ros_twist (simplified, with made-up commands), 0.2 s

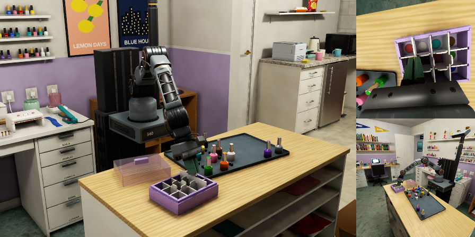R 656 -212 90, 43 2 -90, 4 -100 0, 2. Base. Camera 1461 -971 622, -72 62 -30, 65 76 0

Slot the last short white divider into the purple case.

twist: {linear: {x: 0.000, y: 0.004, z: -0.027}, angular: {x: 0.00, y: 0.00, z: 0.00}}
gripper: {position: 0.000}
cmd_vel: {linear: {x: 0.000, y: 0.000}, angular: {z: 0.00}}
